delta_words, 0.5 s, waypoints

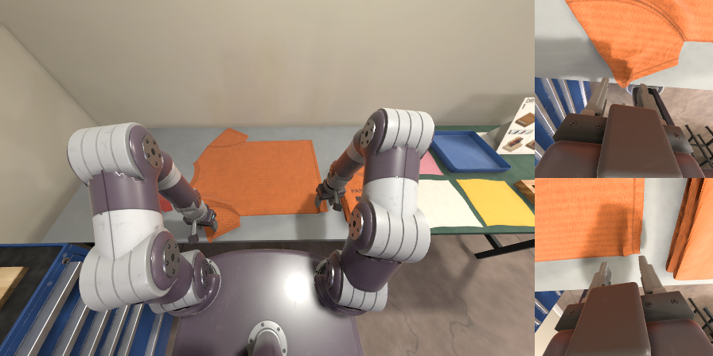R 244 686 359, 0 100 0, 99 0 14, 52. L -236 686 254, -1 100 1, 100 1 -10, 52. Base. Head 0 54. Camera 1566, 0 81 58, 100 0 0

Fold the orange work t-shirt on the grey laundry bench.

R right 8 down 2 away 3 ccw 22 close 3 L left 2 down 2 away 6 cw 22 close 4
